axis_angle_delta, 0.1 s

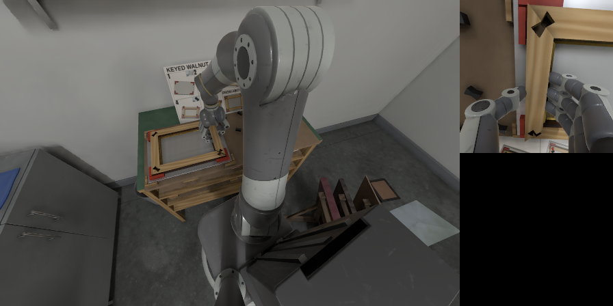R 503 -66 66, 0 -1 -100, 20 98 -1, 33, tips 0 -29 175, 30 28 178, 0 27 178, -30 27 178. Base. Head -29 56. Camera 17 122 664, 48 -28 -83, -49 -87 0

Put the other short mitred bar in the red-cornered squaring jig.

position: 0.0 0.0 -0.7; rotation: 0.03 -0.76 -0.65 0.1; gripper: 1.9; thumb: 0.0 1.1 -0.3; index: 0.0 -0.6 -0.2; middle: 0.0 -0.6 -0.1; ring: 0.0 -0.6 -0.2
head: 0.0 -0.1
